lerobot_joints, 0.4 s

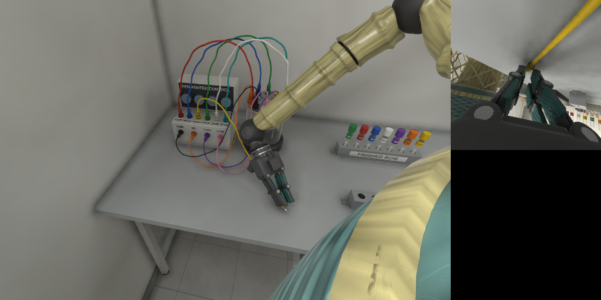R joints 108 24 38 109 -42 -79 37, 485 -147 37, -76 -20 -62, 25 -97 0, 13. Torso joints 661. Base. Camera 134 133 602, 73 -20 -66, -27 -96 -1
{"j1.pos": 108.1, "j2.pos": 23.7, "j3.pos": 37.6, "j4.pos": 108.7, "j5.pos": -41.8, "j6.pos": -78.9, "j7.pos": 37.3, "grip.pos": 12, "t1.pos": 660.6, "forward.pos": 0.0, "left.pos": 0.0, "turn_left.pos": 0.0}

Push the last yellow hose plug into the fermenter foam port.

{"j1.pos": 104.8, "j2.pos": 22.0, "j3.pos": 38.0, "j4.pos": 104.0, "j5.pos": -37.7, "j6.pos": -86.0, "j7.pos": 35.5, "grip.pos": 11, "t1.pos": 661.6, "forward.pos": 0.0, "left.pos": 0.0, "turn_left.pos": 0.0}
